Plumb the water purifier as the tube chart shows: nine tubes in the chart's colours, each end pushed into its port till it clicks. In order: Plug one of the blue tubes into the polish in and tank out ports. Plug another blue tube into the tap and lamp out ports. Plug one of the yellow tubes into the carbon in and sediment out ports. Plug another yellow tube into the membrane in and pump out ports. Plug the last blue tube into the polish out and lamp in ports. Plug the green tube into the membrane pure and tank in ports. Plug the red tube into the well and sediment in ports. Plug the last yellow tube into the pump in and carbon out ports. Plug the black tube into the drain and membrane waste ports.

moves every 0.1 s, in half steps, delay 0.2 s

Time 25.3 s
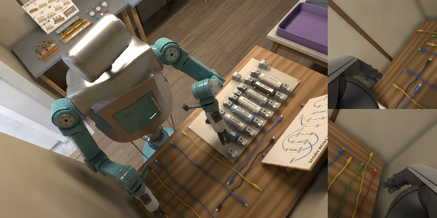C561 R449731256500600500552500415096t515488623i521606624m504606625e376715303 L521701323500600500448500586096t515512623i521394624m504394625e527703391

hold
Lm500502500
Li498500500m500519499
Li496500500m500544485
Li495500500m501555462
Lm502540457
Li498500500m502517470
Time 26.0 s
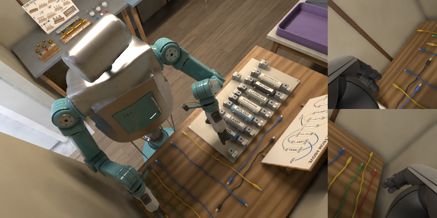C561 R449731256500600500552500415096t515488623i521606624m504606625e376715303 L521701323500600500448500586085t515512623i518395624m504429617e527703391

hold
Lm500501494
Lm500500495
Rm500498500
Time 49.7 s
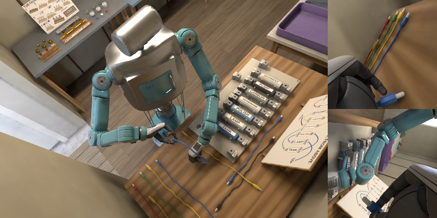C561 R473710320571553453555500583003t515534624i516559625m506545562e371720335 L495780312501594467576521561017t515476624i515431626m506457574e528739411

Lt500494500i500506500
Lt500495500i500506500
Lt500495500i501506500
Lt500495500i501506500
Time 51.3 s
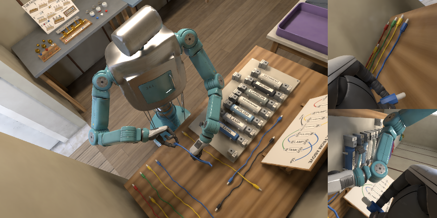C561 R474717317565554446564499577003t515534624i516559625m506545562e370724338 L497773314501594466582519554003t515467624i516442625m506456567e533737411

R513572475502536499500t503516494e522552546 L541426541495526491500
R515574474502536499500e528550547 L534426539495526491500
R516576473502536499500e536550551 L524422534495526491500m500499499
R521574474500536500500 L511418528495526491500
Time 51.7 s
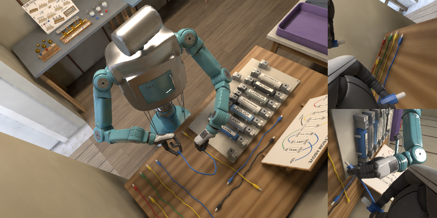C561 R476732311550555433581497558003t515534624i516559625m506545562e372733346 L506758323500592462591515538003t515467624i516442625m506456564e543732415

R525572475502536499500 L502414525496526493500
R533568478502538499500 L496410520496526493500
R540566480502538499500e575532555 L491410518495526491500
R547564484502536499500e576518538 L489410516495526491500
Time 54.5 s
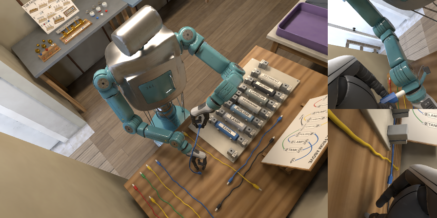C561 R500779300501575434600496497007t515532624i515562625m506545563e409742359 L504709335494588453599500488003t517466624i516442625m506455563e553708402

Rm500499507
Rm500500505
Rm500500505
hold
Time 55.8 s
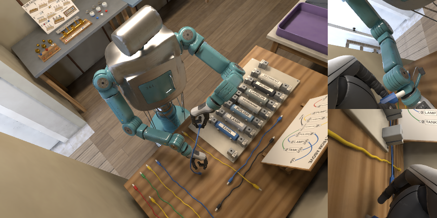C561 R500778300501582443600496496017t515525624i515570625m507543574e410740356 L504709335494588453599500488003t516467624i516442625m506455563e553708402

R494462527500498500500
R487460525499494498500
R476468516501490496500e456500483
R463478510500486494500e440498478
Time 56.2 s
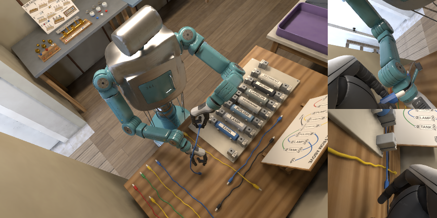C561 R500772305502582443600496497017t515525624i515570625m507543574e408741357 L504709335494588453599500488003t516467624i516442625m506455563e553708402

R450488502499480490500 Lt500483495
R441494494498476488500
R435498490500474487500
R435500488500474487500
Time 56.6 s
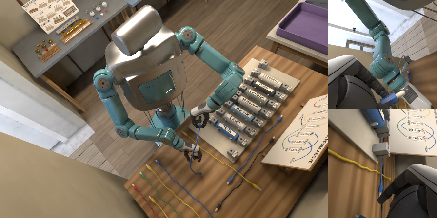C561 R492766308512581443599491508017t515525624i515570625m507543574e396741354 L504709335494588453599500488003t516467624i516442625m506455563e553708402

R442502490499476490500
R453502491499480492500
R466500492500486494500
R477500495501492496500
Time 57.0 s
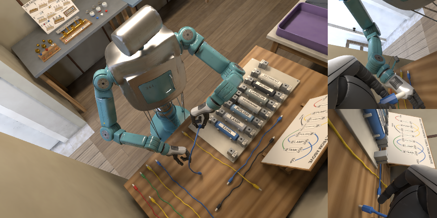C561 R480766306529579446595483526017t515525624i515570625m507543574e376736349 L504709335494588453599500488003t515467625i516442625m506455563e553708402

hold
R497500499
R500500500500500500500
hold
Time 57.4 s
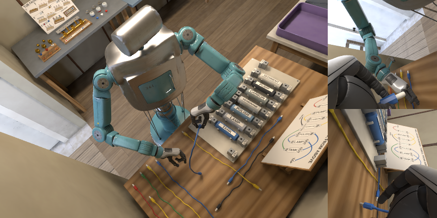C561 R475766305536577448592479533017t515525624i515570625m507543574e369732346 L504709335494588453599500488003t515467625i516442625m506455563e553708402

hold
hold
Lt503483494i503516494
hold
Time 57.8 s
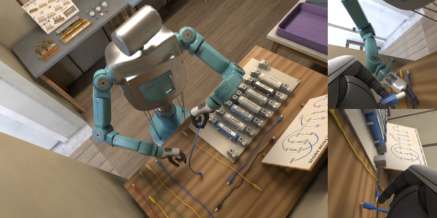C561 R475766305536577448592479533017t515525624i515570625m507543574e369732346 L504709335494588453599500488003t515467625i516442625m506455563e553708402

hold
hold
hold
hold
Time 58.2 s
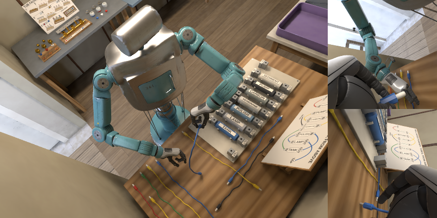C561 R475766305536577448592479533017t515525624i515570625m507543574e369732346 L504709335494588453599500488003t516467624i517442625m506455563e553708402

hold
hold
R513502496 L507502496
R530502490 L513504489
R550502485 L523508482
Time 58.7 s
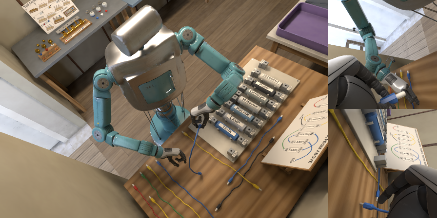C561 R475766305536577448592479533017t515525624i515570625m507543574e369732346 L504709335494588453599500488003t516467624i517442625m506455563e553708402

R563502481 L532510475
R566508476 L535512473
R561516473 L535512473
R551530470 L535514473
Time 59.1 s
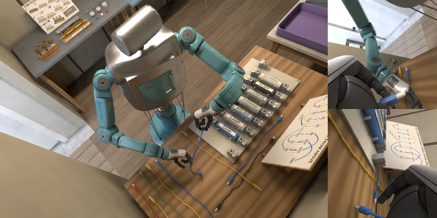C561 R484766302536577448592479533017t515525624i515570625m507543574e379733344 L509711331494588454599500488003t516467624i517442625m506455563e553707402

R542540467 L534512474
R532542468 L527508478
R523536473 L516506486
R515526482 L509504495
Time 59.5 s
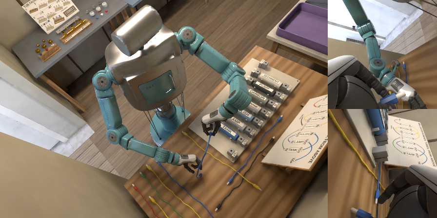C561 R496772296536578448592479533017t515525624i515570625m507543574e393731342 L517714325494588454599500488003t516467624i517442625m506455563e553706400

R507516489
R503508495
R501502497
hold
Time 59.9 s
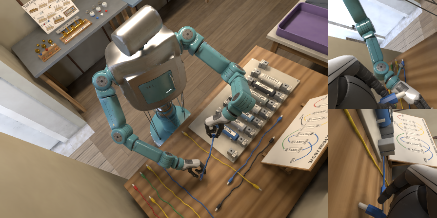C561 R499778292536577448592479533017t515525624i515570625m507543574e400730341 L519715323494588454599500488003t516467624i517442625m506455563e552705400

hold
hold
hold
hold
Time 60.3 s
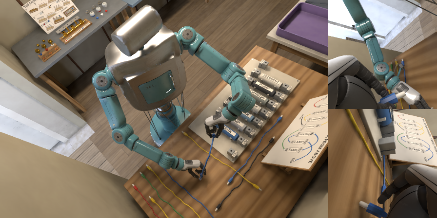C561 R500779291536577448592479533017t515525624i515570625m507543574e400730341 L519715324494588453599500488003t516466624i517442625m506455563e553705400

R499502498502498499500t500502500i500497500
R499502498506498500500t500504500i500496500
R501500497i500496500
Rt500503500i500495500
Rt500503500i500495500
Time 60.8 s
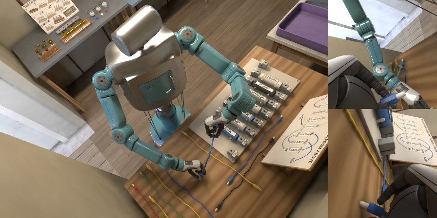C561 R500779291537579450592478533013t515527624i516567625m507543574e401729341 L519715324494588453599500488003t516466624i517442625m506455563e553706400

Ri500495500
Rt500503500i500495500
Rt500503500i501495500
Rt500503500i501495500
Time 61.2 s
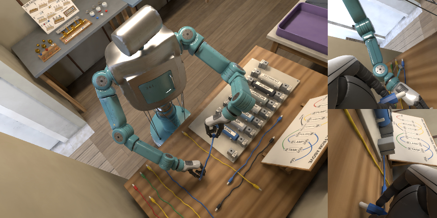C561 R500779291537579450592478533007t515530624i516561626m507543574e401729341 L519715324494588453599500488003t516466624i517442625m506455563e553705400

Ri501496498
Rt500509497i501490496m500500497
R498500501t501515495i502485494
R496494499498500501500t502516494m500500497 L505504503496498501500t503483494
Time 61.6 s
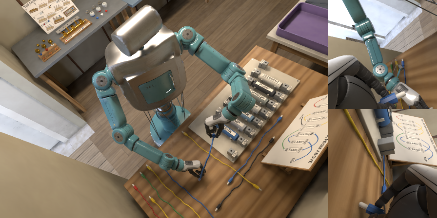C561 R500779291537579450592478533005t515531624i516558625m507543574e401729341 L519715324494588453599500488003t516466624i517442625m506455563e553705400

R491484497496498499500t502516495i503485494m500500497 L512512504492494501500
R483470499489494499500i503484494m500500497 L520524508487490498500
R473458503483492499500m500500497 L522534509480488498500
R465448514481490500500m500500497 L516548505474484498500
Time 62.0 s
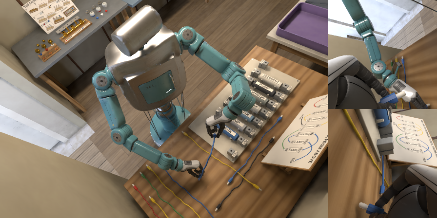C561 R498777290537577449591479534003t515533624i516558625m507544570e400729340 L521716324496586450600500491003t516466624i517442625m506455563e553707402

R458442525477490499500 L504556499472482499500
R453440537475488500500m500500497 L486562490470480499500
R452444546475488500500 L472564484470480497500
R451444548475488500500i502485494m500500497 L464566480470480497500
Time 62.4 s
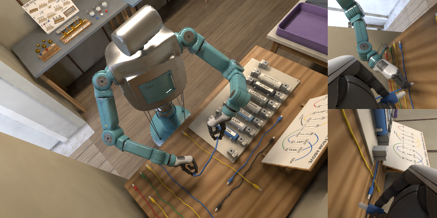C561 R492766293540570441589484543003t515532624i517557625m507544567e387729339 L524725324503577437600498502003t516466624i517442625m506455563e555717414

R451446548475488500500 L461566479470482497500
R458452544477488501500 L466560482472482499500
R463460535481490500500m500501499 L470550485477484499500
R475472525487494500500 L479536488483490499500
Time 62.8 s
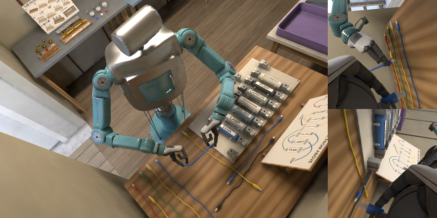C561 R481754303546558432585494552003t515532624i516557625m507544563e371728342 L517738319514561422599498517003t516466624i517442625m506455563e549730424

R484484516492496501500 L487524494489494497500
R494494506 L495512497
L497504499
hold
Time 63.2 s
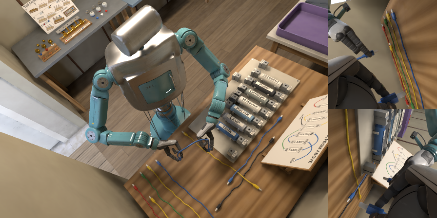C561 R475747309549550429582500557004t515532624i516557625m507545563e363727343 L513747317522550416597500525003t516466624i517442625m506455563e542738428

Rt503516495
hold
hold
hold
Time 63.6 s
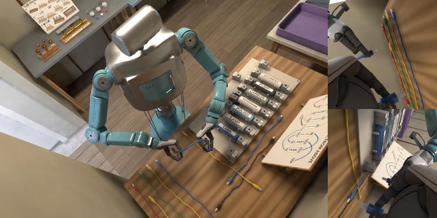C561 R475747309549550429582500557004t516532624i516557625m507545563e363726343 L513747317522550416597500525003t517466624i517442625m506455563e542738428

hold
hold
hold
hold
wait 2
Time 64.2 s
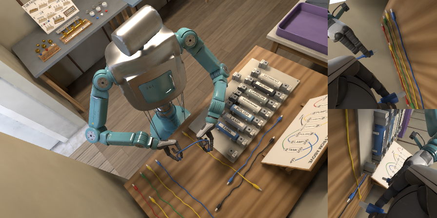C561 R475747309549550429582500557004t516532624i516557625m507545563e363726343 L513747317522550416597500525003t517466624i517442625m506455563e542738428

hold
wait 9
B500504505
B499513518
B498525535
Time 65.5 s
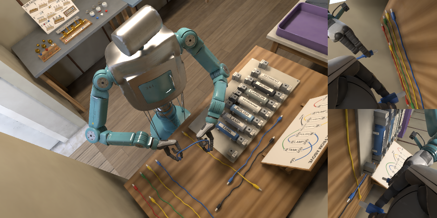C561 R475747309549550429582500557004t517532624i516557625m507545563e363726343 L513747317522550416597500525003t517466624i517442625m506455563e542738428

R506498504 B497536550
B496544559
B495547564
B495546563
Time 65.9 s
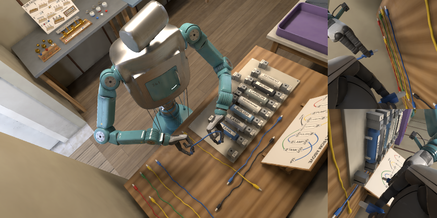C561 R491747315555550433577500564004t517532624i516557625m507545563e381726341 L528747326528550418594500533003t517466624i517442625m506455563e550738444

B495542558
B496534547
B498523533
B499511516
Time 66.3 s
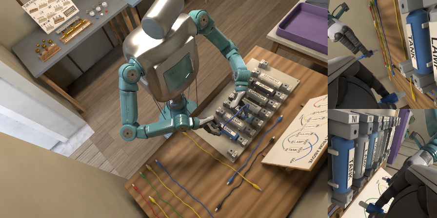C561 R534747343568550446562500579004t517532624i516557625m507545563e417726343 L568747361545550426585500552003t517466624i517442625m506455563e563738476

hold
hold
R499500498499498498500
Rt500516495
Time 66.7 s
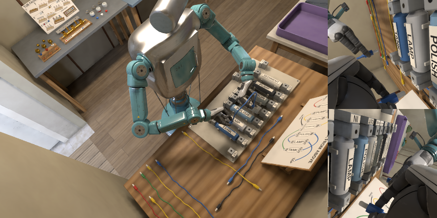C561 R545747352571550451557500582004t517532624i516557625m507545563e428726345 L578747373550550429582500557003t517466624i517442625m506455563e566738487

R501500502500500500500
hold
hold
hold
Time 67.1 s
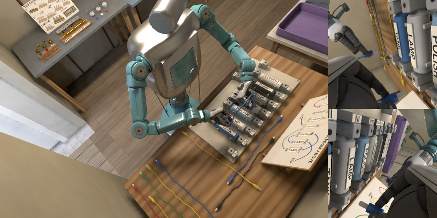C561 R545747351572550451556500583004t516532624i516557625m507545563e427726345 L577747372550550429582500557003t517466624i517442625m506455563e566738487

hold
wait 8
Lt500483494
hold
hold
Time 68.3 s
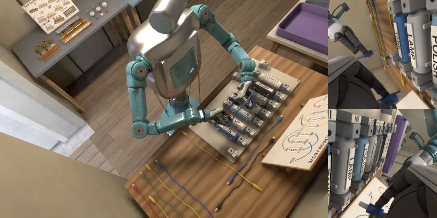C561 R545747352571550451557500582004t516532624i516558625m507545563e428726345 L577747372550550429582500557003t517466624i517442625m506455563e566738487

hold
hold
hold
hold
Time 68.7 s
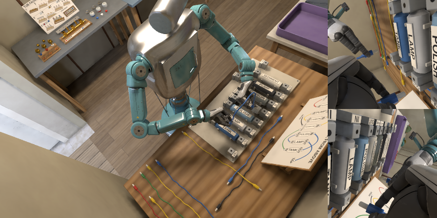C561 R545747352571550451557500582004t516532624i516557625m507545563e428726345 L577747372550550429582500557003t516466624i517442625m506455563e566738487

hold
hold
hold
hold
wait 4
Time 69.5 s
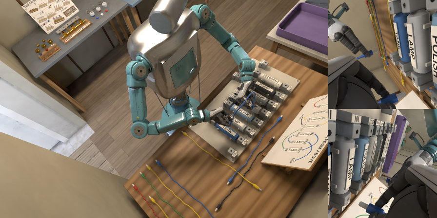C561 R545747352571550451557500582004t516532624i516557625m507545563e427726345 L577747372550550429582500557003t516466624i517442625m506455563e566738487

hold
Lt502483494
hold
hold
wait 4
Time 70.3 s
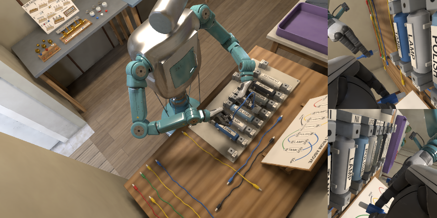C561 R545747352571550451557500582004t516532624i516557625m507545563e427726345 L577747372550550429582500557003t516466624i517442625m506455563e566738487

R506500494498500501500t502517494i502486495 L503504497
R515502487 L508512491499500498500
R524506477496502499500 L513520483499500496500
R530510471494502500500 L520528477499500496500
R530514471 L524534471499500496500
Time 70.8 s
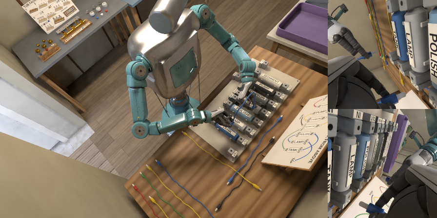C561 R547747350571549450557501582003t516533624i516558625m507545563e429726345 L579748371550549429582500557003t516466624i517442625m506455563e566738486

R525516475497500499500 L526536470501500496500t503483494
R517514482 L522532476501500496500
R509510491 L517524482
R503506497 L511516488
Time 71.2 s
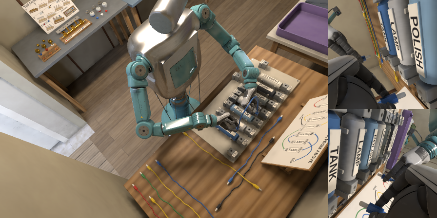C561 R553750344571548448557503582003t516533623i516558625m507545563e434725344 L584756365552548429582497557003t516466624i517442625m506455563e566737482

L506510494
hold
Rt501515495i503484494
hold
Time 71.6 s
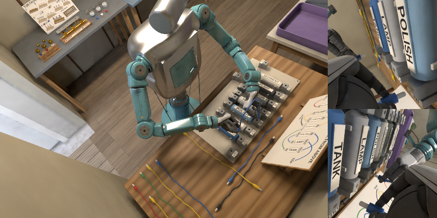C561 R554751343571547448557503582003t516533623i516558625m507545563e436725344 L586759363552547429582497557003t516466624i517442625m506455563e566737479

hold
hold
hold
hold
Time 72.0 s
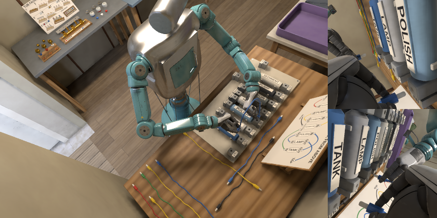C561 R553751343571547448557503582003t516533623i516558626m507545563e435725344 L586759363552547429582497557003t516466624i517442625m506455563e566737479

hold
hold
L502500499
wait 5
L499508498501502504500
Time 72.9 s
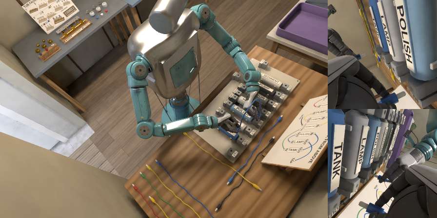C561 R553751343571547448557503582003t516533623i516558626m507545563e435725344 L586759362552547429582497557003t517466624i517442625m506455563e566737479

L501514497502502506500
L501516497502500506500
L500514500
L500514500
